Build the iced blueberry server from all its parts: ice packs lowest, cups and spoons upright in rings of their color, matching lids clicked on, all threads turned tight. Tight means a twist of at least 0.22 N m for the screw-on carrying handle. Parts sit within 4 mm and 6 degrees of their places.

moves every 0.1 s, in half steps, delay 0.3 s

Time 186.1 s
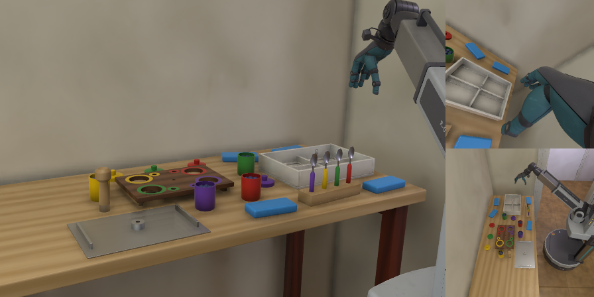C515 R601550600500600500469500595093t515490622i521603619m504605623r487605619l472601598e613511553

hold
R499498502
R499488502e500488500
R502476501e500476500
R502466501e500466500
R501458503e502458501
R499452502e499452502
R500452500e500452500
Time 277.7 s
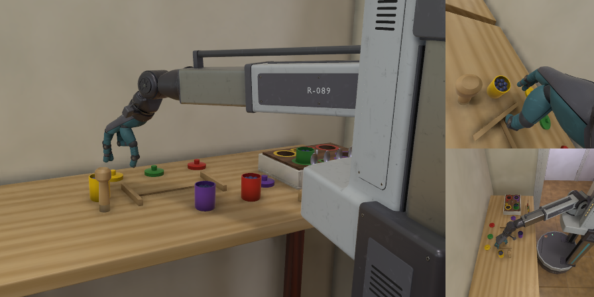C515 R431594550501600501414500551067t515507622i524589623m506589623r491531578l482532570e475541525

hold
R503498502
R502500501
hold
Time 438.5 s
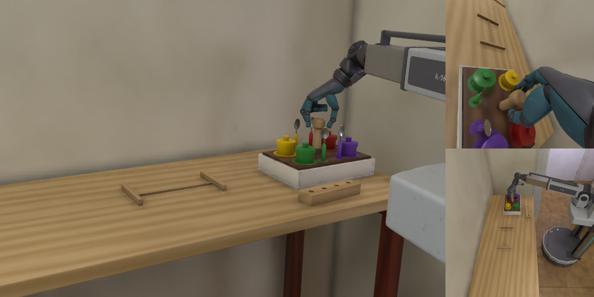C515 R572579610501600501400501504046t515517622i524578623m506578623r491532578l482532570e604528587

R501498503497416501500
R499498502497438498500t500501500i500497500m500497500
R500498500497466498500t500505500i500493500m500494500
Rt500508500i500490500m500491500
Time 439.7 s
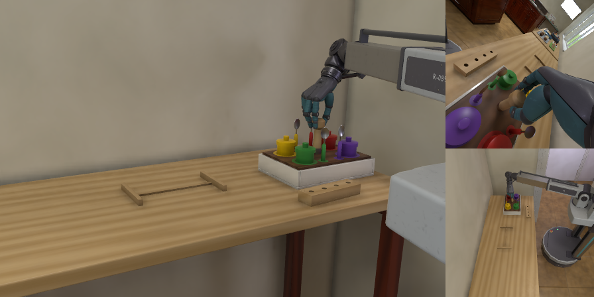C515 R572579610500600500414500450030t514524622i524570623m506569623r492531576l482532568e599528603

R502500501502604501500i497477494m499481493r500499496
R502500501502604501500t506533486i497479494m499483493r500499496l501499496
R502500501502602501500t506530488i497482495m499485494r500499496l500499496
R500500500502602501500t506526491i497484496m500487495r500499496l500500497
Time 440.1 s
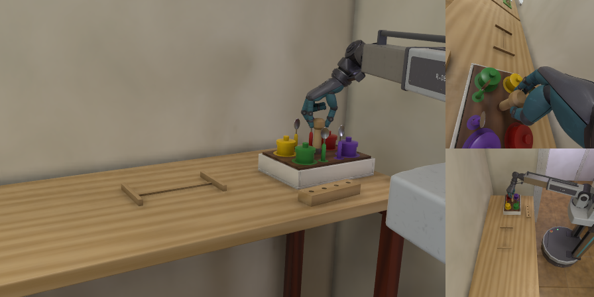C515 R572579610501600499403501523029t513524622i525568623m507568623r492530572l484531563e604529583

R501500498502602501500t506524492i497485497m499488496r500499496l500500498
R500500500500602500500t506523493i497486497m499489496r500499496
R498500499501602498500t505522493r500500496l500501499
R498500499501602498500t505521494l500501499
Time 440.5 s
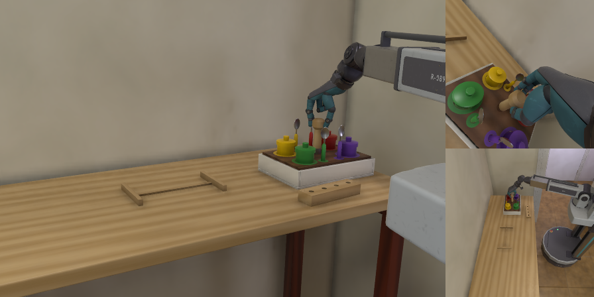C515 R572579610500600499447501585030t514524622i525569623m507569623r492529568l483530559e596529565

R497500501501602498500t505520494i498486497m500490497r500500497
R499500502501604498500t505522493i497485497m500489496r500500497
R499500502501604498500t506524492m500488496l501500500
R497500501498602499500t506526492i497484497m499488496
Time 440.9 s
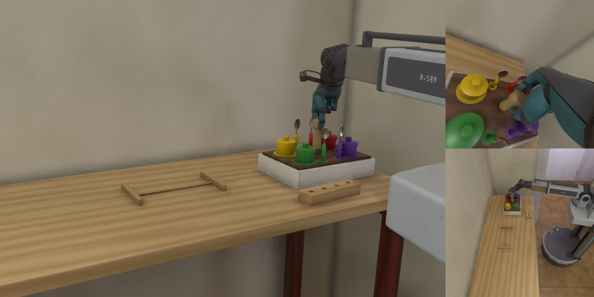C515 R573579610499600499521501598030t514523622i525568623m506568623r492528565l483531557e580529559

R497500501498602499500t506526491i498484496
R499500502498604499500t506525492
R498500503498604499500t506524492m500489496
R498500503498600499500
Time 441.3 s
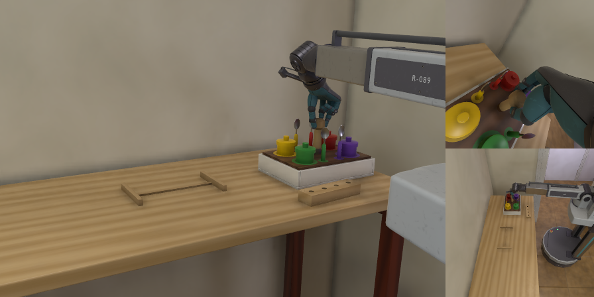C515 R573579610499600500583501555030t514523622i524569624m506568623r492528564l483531556e563529569

R498500503498582499500
R498500503498560499500t506526491m500488496
R498498503497534501500
R498498503497512501500
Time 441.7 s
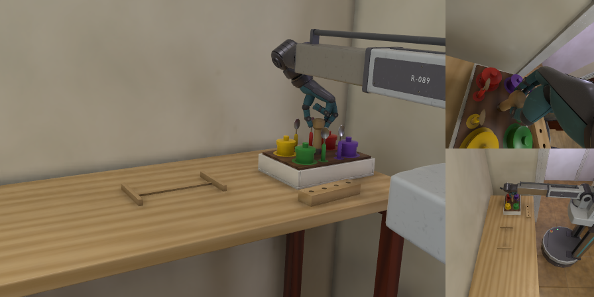C515 R573579610500600501599500487030t514523622i525568623m506568623r492528564l483531556e555529587

hold
hold
Rt504513497i498491499m500493498r500500499
R500500504500496500500t500499500i500499500m500499500r500500501
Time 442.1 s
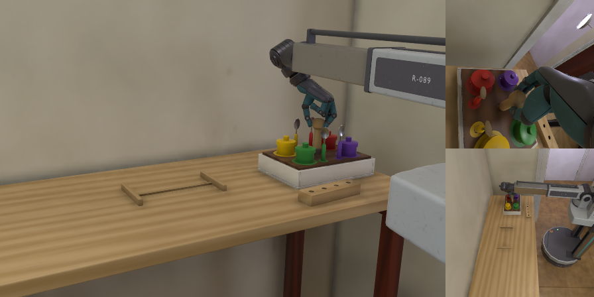C515 R572579610500600500596500472030t514524622i525569623m506569623r492528564l483531556e555529591

R500500504500482500500i500501500m500501500r499500500
R500500504500466500500r500500499
R499500502500436500500t500499500i500501500m500501500r500500499
R499500502500410500500
R500500500500400500500t500495499i500505499m500504499r500500501l500500501
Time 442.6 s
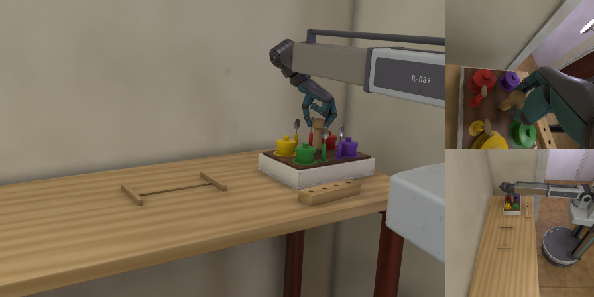C515 R572579610500600500599500485034t514522622i525571624m506571624r492528565l483531557e555529588

R500500500500398500500t501494500i499508499m500507499r499501506l500500506
R503498499503396499500t501496500i499507499m500507498l500499507
R503498499503396499500i499503500m500503500r499503507l499501509
R503500499502398501500r499502507l500501505
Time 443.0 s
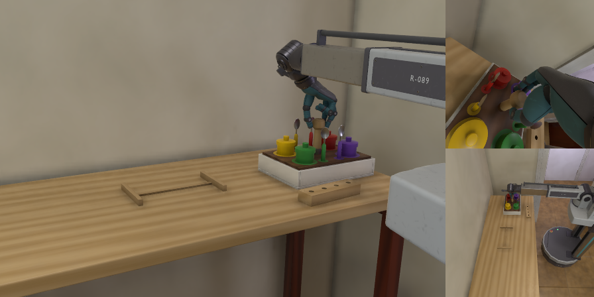C515 R572579610500600499584501554041t514519621i525575623m506575623r492528566l483531558e562529570

R502500501502398501500t501501500r500502506l500501503
R502500501502398501500m500499500l500501502
R502500501502396501500r500500502l500501505
R503500502500396500500
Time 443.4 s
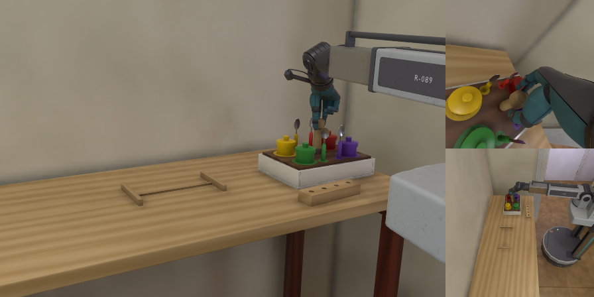C515 R572579610500600499522500598046t515517622i524578623m506578623r491531575l482531566e579529559

R503498502500398500500
R502498501501398503500
R501500503499396502500
R501500503499396502500
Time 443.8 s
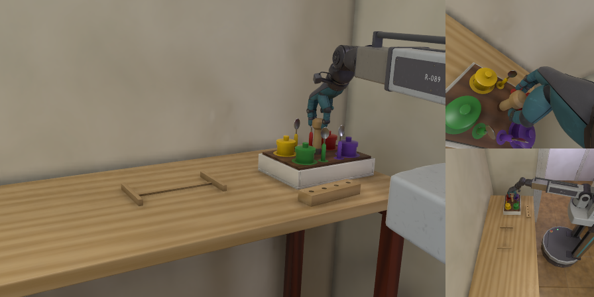C515 R572579610502600500448501585045t515518622i524578623m506578623r491531578l482532570e595529564

R501500503499396502500
R502500501499396502500
R501500503497396501500
R501500503497396501500
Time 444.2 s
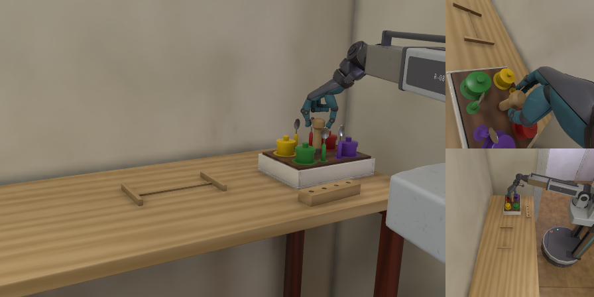C515 R572579610501600501403501524045t515518622i524578623m506578623r491531578l482532570e603529582

R501498503497400501500
R502498501496416500500
R500498500497438498500t500501500i500498500m500498500
R500500500498466499500t500504500i500495500m500495500
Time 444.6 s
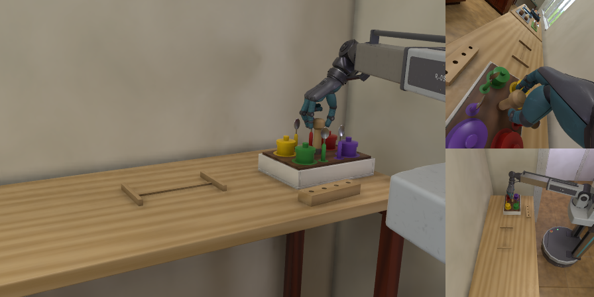C515 R572579610500600501413500450045t515518622i524578623m506578623r491531578l482532570e599528602

Rt500508500i500491500m500491500
R502500501498500499500t500510500i500494500m500490500
R502500501500506500500t500509500i500494500m500495500
R502500501500518500500t500505498i499494499m500496498
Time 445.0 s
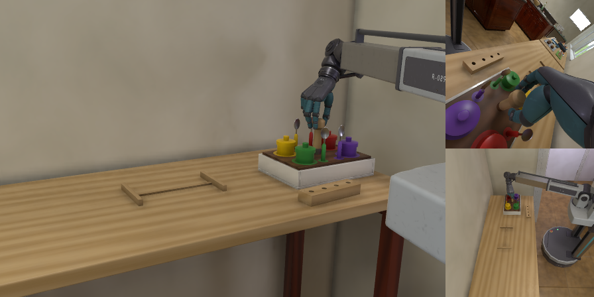C515 R572579610500600500431500427037t515521622i524573623m506573623r491531578l482532570e594528608

R502500501500534500500t502521492i498486497m500488495r500499497l501500498
R500500500500562500500t505535484i497479494m499480491r500499496l501499496
R502500501499588502500t505539481i497477493m499479491l502499496
R502498501499600502500t506540481i497476493m499478491r500499496l502499496
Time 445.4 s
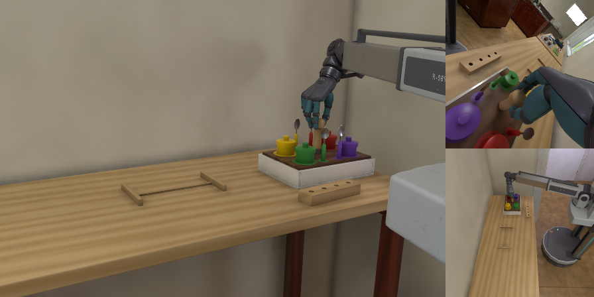C515 R572579610501600500418501442030t515524622i524570623m506570623r491531577l482532569e596529606

R500498500502602501500r500499496l501500496
R500498500502602501500r500499496l501499496
R500498500502602501500t505537482i497478494m500480492r500499496l501499496
R500500500502604501500t504535485i498479495m500482493r500499496l501500496
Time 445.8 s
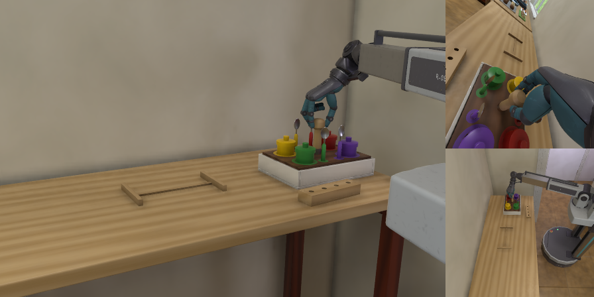C515 R572579610501600500401501513029t515525622i524569623m506569623r492530573l484531563e604529588

R500500500502602501500t504532486i498481495m500483493r500499496
R500498500500602500500t504530488i498482496m499484494r500499496
R497500501500602500500t504527489i497483496m499485494r500499496l500501499
R497500501501602498500t503525490i497485496m499486495r500500496l500501499
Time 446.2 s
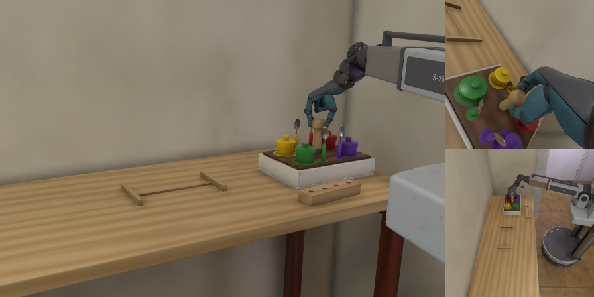C515 R573579610500600499432500573029t515525622i525569623m506569623r492529569l484530559e599529568

R499500502501602498500t503524492i498486497m500487496
R499500502501602498500m500488496
R499498502501602498500t504527490i498485496m500487495r500501497
R499500502499602497500m500486495
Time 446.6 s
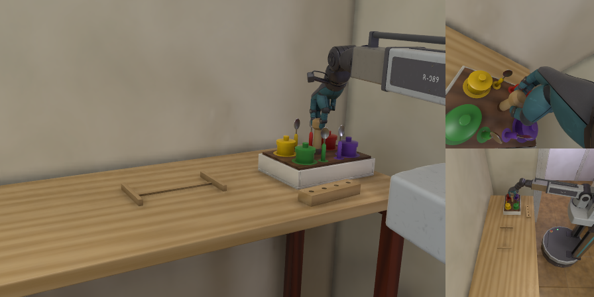C515 R573580610499600499502501600030t514524622i524569623m506569623r492528566l484531557e584529559

R499500502499602497500
R499498502498602499500t506531488i498483496m500485494
R499498502498604499500t506533486i497482495m499483493
R498498503498604499500t506534485i497481495
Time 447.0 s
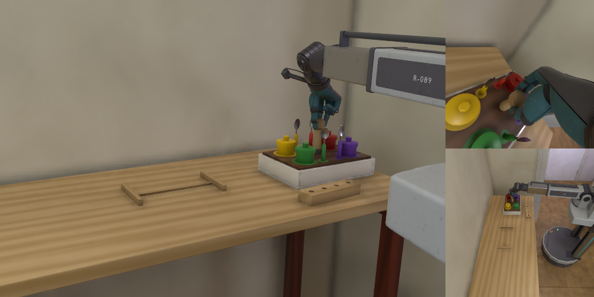C515 R573580610499600500577500563030t514524622i524569623m506569623r492529565l484531556e567529565

R498498503498600499500t506534486
R499498502497582498500
R501498503496560500500t506533486
R501498503497534501500t506532487i498482496m500484494
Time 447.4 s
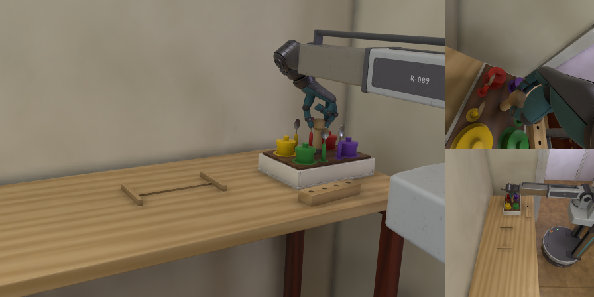C515 R572580610500600501600500493029t514524622i524569623m505569623r492529565l484531556e556529583

hold
Rt506530488
Rt505529489i498483496m500485495
Rt504522493i498487497m500489496
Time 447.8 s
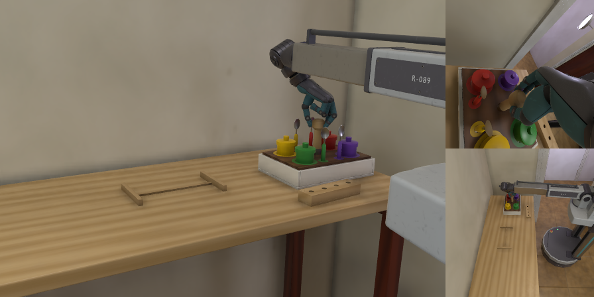C515 R572579610500600501596500473029t515524622i524569623m505569623r492529565l484531556e555529591

Rt501508498i499496499m500496499r500500499l500499500
R500498504500496500500t500499500i500501500m500501500r500500501l500501500
R501498503500482500500r499500500l500501500
R501498503498466499500t500499500i500501500m500501500r500500499l500501500
R499500502498438499500r500500499
R500500500500410500500t500498500i500503500m500502500
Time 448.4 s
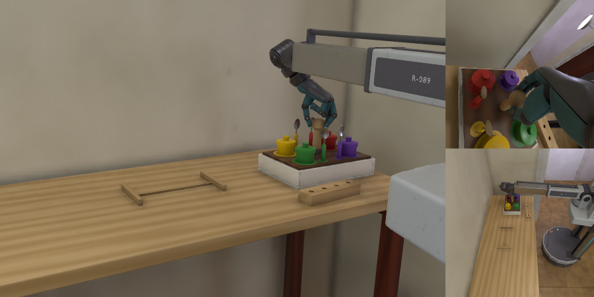C515 R572579610500600501598500478033t515522622i524571623m505571623r492529565l483532556e555529590

R501500498502398501500t500494500i500506500m500506499r500500503l500499504
R501498498502396501500i500506500m501508499r500501507l500499509
R502498501501398498500t500496500m501505500r500501505l500500507
R502500501501398498500t500499500m501501500r500500503l499501508
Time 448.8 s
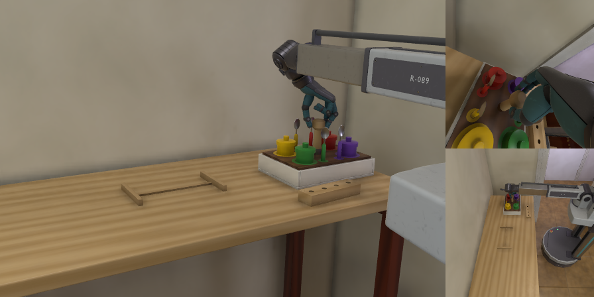C515 R572579610500600500593501537038t515520622i524574623m505574623r492529565l483532557e559529574

R502500501502398501500r499501503
R503500499502396501500t500501500
R503500499502396501500r499501503
R502500501502398501500r500501503l500501502
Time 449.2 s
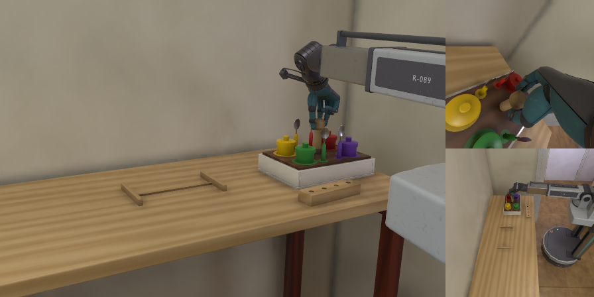C515 R572579610500600499541501591046t515517622i524578623m506578623r492529572l482532566e574529561

R502500501501398503500r500501503l500501502
R503500502501396503500
R502500504499396502500l501500503
R501498503499398502500r500500501
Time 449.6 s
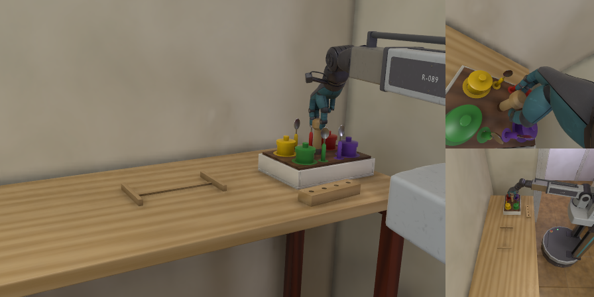C515 R572579610501600500465501594045t515518622i524578623m506578623r491531576l481532568e592529561

R501498503499396502500l500500501
R501500503499396502500l500500501
R501500503499396502500
R500500500497396501500
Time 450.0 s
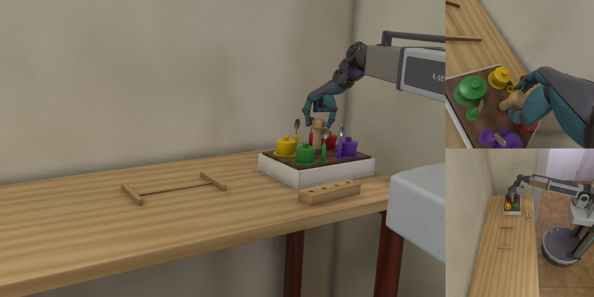C515 R572579610501600500409501542045t515518622i524578623m506578623r491531578l482532570e603528577

R502500501497396501500
R501500503497400501500
R501498503498416499500
R500498500498438499500t500501500i500497500m500498500
